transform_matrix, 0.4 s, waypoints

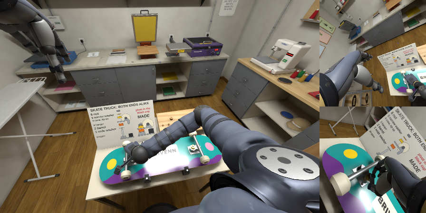R 435 -22 963, 0 0 -100, 97 24 0, 5, tips 17 32 107, 18 60 108, 7 44 65, -10 43 57, -22 41 52. L 468 49 1504, 0 0 -100, -100 0 0, 96, tips 15 12 123, 21 -106 124, 4 -106 125, -13 -107 122, -28 -104 102. Base. Camera 123 -38 1629, 64 -33 -70, -46 -89 0
right matrix: -0.237 0.971 -0.001 0.435 0.971 0.237 0.001 -0.022 0.001 -0.001 -1.000 0.963; gripper: 0.005; thumb: 0.017 0.032 0.107; index: 0.018 0.060 0.108; middle: 0.007 0.044 0.065; ring: -0.010 0.043 0.057; little: -0.022 0.041 0.052
left matrix: 0.001 -1.000 -0.001 0.468 -1.000 -0.001 -0.001 0.049 0.001 0.001 -1.000 1.504; gripper: 0.096; thumb: 0.015 0.012 0.123; index: 0.021 -0.106 0.124; middle: 0.004 -0.106 0.125; ring: -0.013 -0.107 0.122; little: -0.028 -0.104 0.102
base: 0.000 0.000 0.000

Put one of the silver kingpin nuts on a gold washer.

right matrix: -0.194 0.981 0.000 0.435 0.981 0.194 0.001 -0.022 0.001 0.000 -1.000 0.959; gripper: 0.000; thumb: 0.018 0.034 0.105; index: 0.019 0.055 0.106; ring: -0.010 0.042 0.057; little: -0.021 0.041 0.052
left matrix: 0.001 -1.000 -0.001 0.468 -1.000 -0.001 -0.001 0.048 0.001 0.001 -1.000 1.504
